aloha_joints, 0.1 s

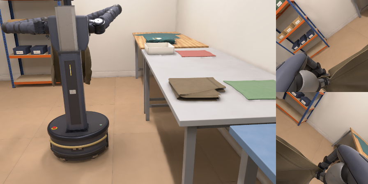R joints 117 34 -111 127 57 -76 101, 498 -83 937, 17 -1 -98, 98 0 17, 0, tips 17 39 125, 21 49 125, 8 50 127, -12 46 121, -27 88 110. L joints 86 68 -77 133 52 -77 67, 498 238 939, 18 0 -98, -98 0 -18, 0, tips 19 -40 125, 23 -54 126, 5 -48 126, -13 -47 121, -28 -49 109. Torso joints 575. Base. Camera -2024 -257 1230, 94 -13 -33, -14 -99 -1
[1.498, 1.184, -1.347, 2.316, 0.904, -1.350, 1.174, 0.00, 0.019, -0.040, 0.125, 0.023, -0.054, 0.126, 0.005, -0.048, 0.126, -0.013, -0.047, 0.121, -0.028, -0.049, 0.109, 2.049, 0.589, -1.946, 2.224, 0.986, -1.331, 1.761, 0.00, 0.017, 0.039, 0.125, 0.021, 0.049, 0.125, 0.008, 0.050, 0.127, -0.012, 0.046, 0.121, -0.027, 0.088, 0.110, 0.575, 0.000, 0.000, 0.000]

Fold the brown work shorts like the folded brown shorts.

[1.498, 1.181, -1.347, 2.315, 0.904, -1.353, 1.174, 0.00, 0.019, -0.074, 0.109, 0.020, -0.034, 0.118, 0.005, -0.038, 0.121, -0.013, -0.047, 0.121, -0.028, -0.049, 0.109, 2.049, 0.593, -1.946, 2.224, 0.985, -1.329, 1.759, 0.00, 0.019, 0.072, 0.109, 0.019, 0.030, 0.116, 0.005, 0.038, 0.120, -0.012, 0.047, 0.121, -0.027, 0.089, 0.110, 0.575, 0.000, 0.000, -0.026]
